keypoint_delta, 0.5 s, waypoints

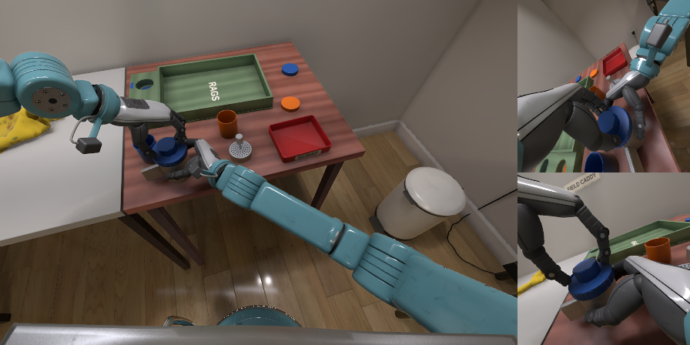R -204 470 339, -90 44 4, 4 0 100, 62, tips 15 8 124, 21 85 125, 4 86 125. L -205 405 337, 0 100 0, -77 0 -64, 50, tips 15 -14 124, 21 -79 126, 4 -79 125. Camera 514, 0 84 55, 100 0 0

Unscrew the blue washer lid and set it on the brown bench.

R500500500501500515499500485t501534493i499478497m500487499 L499500500479501552521501448t500500500i500501500m500500500
